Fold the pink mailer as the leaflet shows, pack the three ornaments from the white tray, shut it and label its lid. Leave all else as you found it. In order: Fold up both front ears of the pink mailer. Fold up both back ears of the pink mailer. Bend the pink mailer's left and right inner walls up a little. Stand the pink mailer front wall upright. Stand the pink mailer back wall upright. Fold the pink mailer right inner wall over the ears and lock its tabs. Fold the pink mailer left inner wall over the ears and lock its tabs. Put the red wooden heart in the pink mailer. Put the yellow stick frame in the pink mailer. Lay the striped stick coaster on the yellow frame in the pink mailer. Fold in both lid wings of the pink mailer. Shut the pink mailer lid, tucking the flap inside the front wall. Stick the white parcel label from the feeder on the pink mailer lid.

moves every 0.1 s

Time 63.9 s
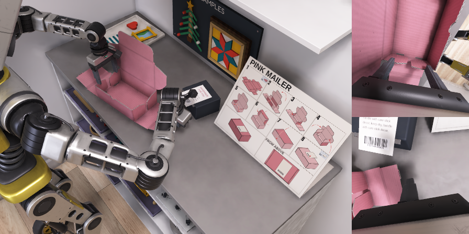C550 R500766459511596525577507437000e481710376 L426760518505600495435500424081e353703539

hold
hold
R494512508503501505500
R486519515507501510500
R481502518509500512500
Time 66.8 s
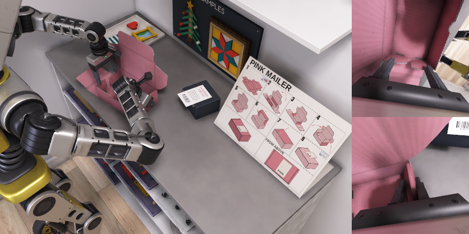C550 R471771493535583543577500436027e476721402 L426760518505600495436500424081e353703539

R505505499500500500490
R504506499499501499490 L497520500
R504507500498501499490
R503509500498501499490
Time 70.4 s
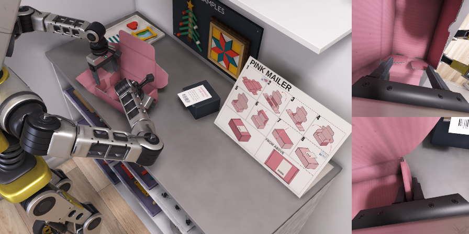C550 R473774492536584541578497438014e476722403 L426759518505600496435500424088e354703539

hold
R499515504502501499500
R499510504503501500500
R499507504503502500500
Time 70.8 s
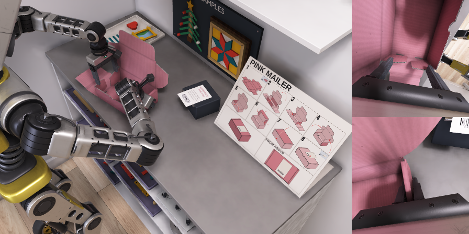C550 R472774492534584542579499438014e476721402 L426759518505600496435500424088e354703539

R500506504503502499500 L497518501
R500506503
hold
hold
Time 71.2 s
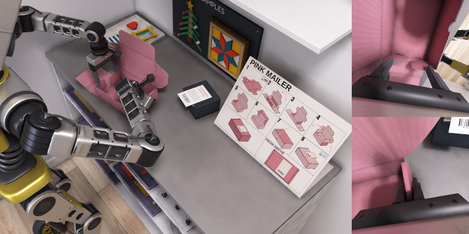C550 R472773493534584543578501438014e476722401 L426759518505600496435500424088e354703539

R500502502
R500498502500500499493e502496501
R500498502
R499499503
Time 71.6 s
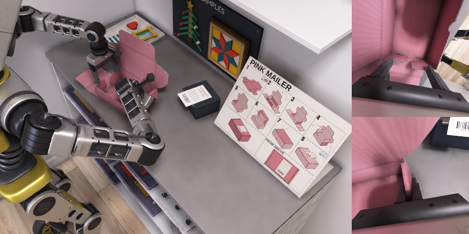C550 R473772492535584543578499438009e477720402 L426759518505600496435500424088e353703539

hold
hold
hold
R499502504
R499506504
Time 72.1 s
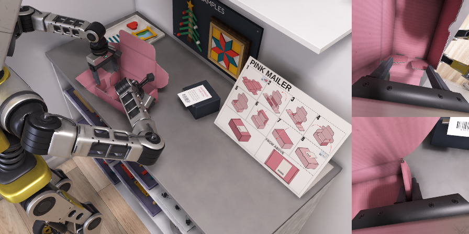C550 R473772492535583543578499438009e477721402 L426759518505600496435500424088e353703539

R499510503
R499515503
R499521503
R499525503
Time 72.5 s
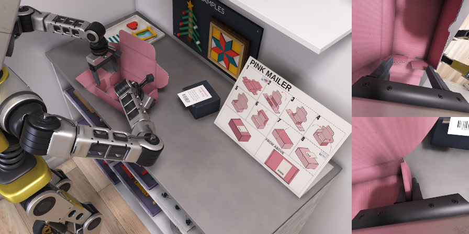C550 R473773493536583544578499438010e476721402 L426759518505600496435500424088e354703539

R498528502
R498528502
hold
R499528503
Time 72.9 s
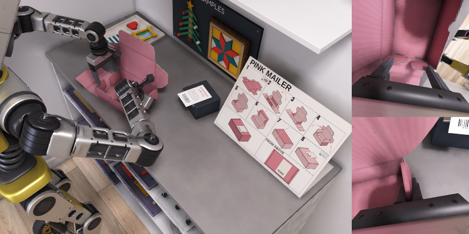C550 R473773493535583543578499438010e476721402 L426759518505600496435500424087e354703539

hold
R499526503
R499521503
R499514503501500501506
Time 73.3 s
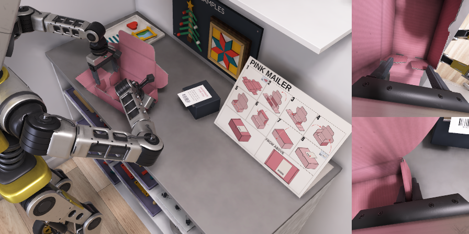C550 R473774492535584542578499438009e476721402 L426759518505600496435500424087e354703539

R499508503
R499503504
R500500503
R501500503
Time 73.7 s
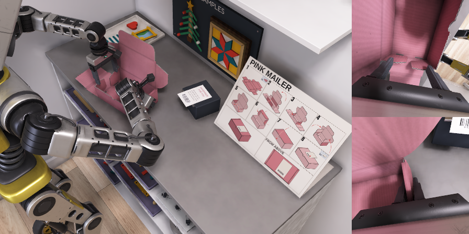C550 R472773493533584543579500438015e476721402 L426759518505600496435500424087e353703539

R501500502
hold
hold
L498518500
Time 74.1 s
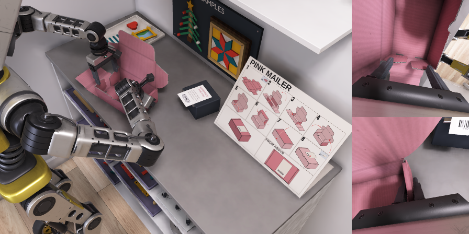C550 R472773493534583544578500438015e476722402 L426759518505600496435500424087e353703539

R501502501500500500485 L497515501500498501492
R501506503 L492500505500491499500
R499509505500499500500 L485484512500480497480
R499509504 L478482521500467495500
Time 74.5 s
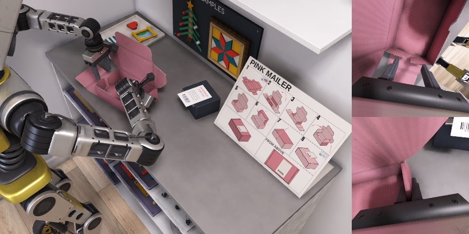C550 R473773494535583544579500438009e476722402 L421755522508600497453501412059e349702541

R499510501 L471493527500457494480
L468502530500452493500
L468503531499451493479
L468502531499452493500e457497497
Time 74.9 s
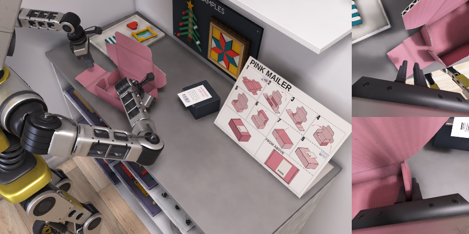C550 R473773494535583544579499438009e476722402 L406755535518598506524502403018e328702542

L468504530499452493483e459495495
L468512529499455493500e463497493
Re500501501 L471522526499460494500
L481533517498476495500
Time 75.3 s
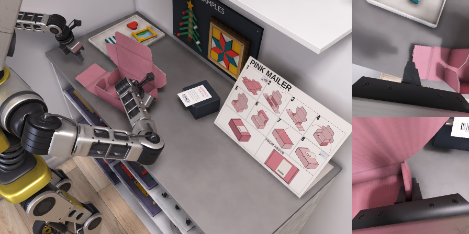C550 R473773494535583544579499438009e476721403 L393762546520596517576496436000e312701539

L492539508498491497500
L498530503
L500516501
L500507501
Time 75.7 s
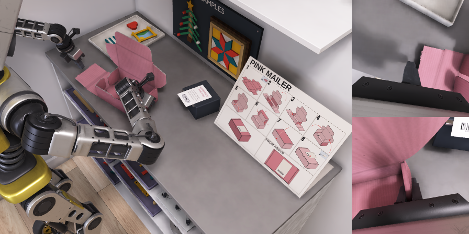C550 R473773494535583544579499438009e476721403 L392772547521596517579493439000e310704538

hold
hold
hold
L511503493495500494500
L521502486490500488500
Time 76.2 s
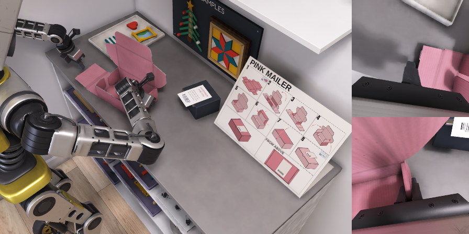C550 R473773494535583544579499438009e476721403 L393773546525596514578489439000e309705538

L522487484490500488500
L524471482491500489527
R498510501 L530468477490501487500
L532476476489501486540
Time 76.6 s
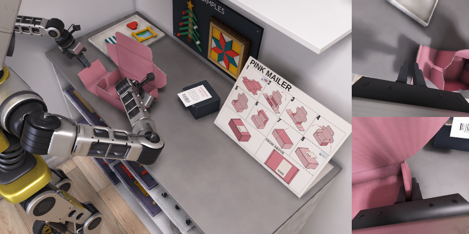C550 R473773494535583544579499438009e476721402 L401764541539592503576470442014e308703538

L530485478491501489534
L532489477493500491523e516505504
L533497475495500494500
R498509501 L533502476497500496500
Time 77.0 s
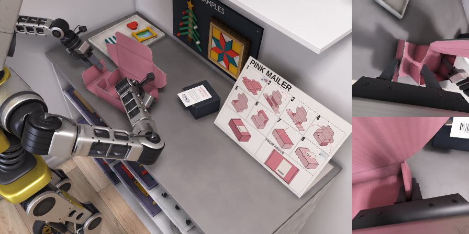C550 R473773494535583544579499438009e476721402 L416757529553585491569452446063e315706539

L529503479
L524502482
L522501483
L521502485501500500500
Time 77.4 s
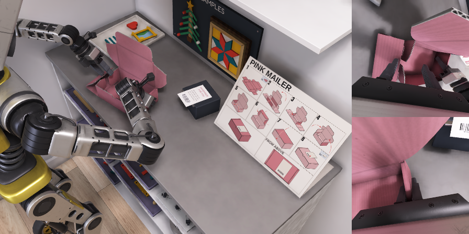C550 R473773494535583544579499438009e476721402 L427758520554584491568450447063e327711540

L516506493508498504500
L510509501515497509500
L507509506519497511500
L505508507520497512497e536495498
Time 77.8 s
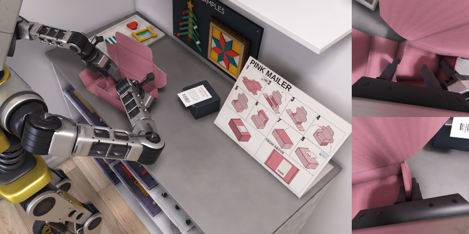C550 R473773494535583544579499438009e476721402 L432761519544589509575469441062e340712539

L503509507519497510500
L503511508517498507494
L501514507513499504500
L499515508509500501490
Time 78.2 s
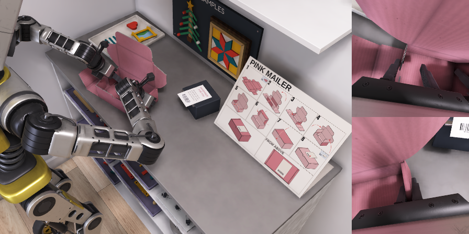C550 R473773494535583544579499438009e476721402 L433765522534588534579493439054e351712537

L498515508507500499500
L498514509506500498486
L496510508505500499500
L494506508504500500486
